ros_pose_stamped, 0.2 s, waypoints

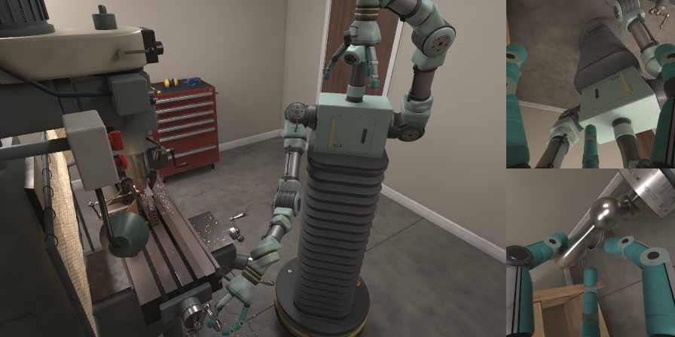R 754 -349 918, 73 -43 -52, -45 27 -85, 45, tips 0 -38 150, 23 13 147, -23 13 147. L 313 -40 1545, 0 0 -100, 0 -100 0, 142, tips 0 82 147, 71 -41 147, -71 -41 147. Camera 1252 -132 1750, -85 -19 -50, -22 97 0
right_pose: {position: {x: 0.7539, y: -0.3490, z: 0.9184}, orientation: {x: -0.433, y: 0.758, z: -0.423, w: 0.242}}
right_gripper: {position: 0.0446}
right_thumb: {thumb_x: 0.0000, thumb_y: -0.0380, thumb_z: 0.1496}
right_index: {index_x: 0.0227, index_y: 0.0131, index_z: 0.1470}
right_middle: {middle_x: -0.0232, middle_y: 0.0132, middle_z: 0.1471}
left_pose: {position: {x: 0.3126, y: -0.0395, z: 1.5452}, orientation: {x: -1.000, y: -0.001, z: 0.001, w: 0.001}}
left_gripper: {position: 0.1421}
left_thumb: {thumb_x: 0.0000, thumb_y: 0.0820, thumb_z: 0.1466}
left_index: {index_x: 0.0711, index_y: -0.0410, index_z: 0.1465}
left_middle: {middle_x: -0.0711, middle_y: -0.0410, middle_z: 0.1465}

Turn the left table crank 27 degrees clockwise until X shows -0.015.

right_pose: {position: {x: 0.7449, y: -0.3382, z: 0.9055}, orientation: {x: -0.432, y: 0.748, z: -0.436, w: 0.251}}
right_gripper: {position: 0.0289}
right_thumb: {thumb_x: 0.0000, thumb_y: -0.0210, thumb_z: 0.1456}
right_index: {index_x: 0.0226, index_y: 0.0130, index_z: 0.1471}
right_middle: {middle_x: -0.0232, middle_y: 0.0137, middle_z: 0.1470}
left_pose: {position: {x: 0.3122, y: -0.0384, z: 1.5454}, orientation: {x: -1.000, y: -0.001, z: 0.000, w: 0.000}}
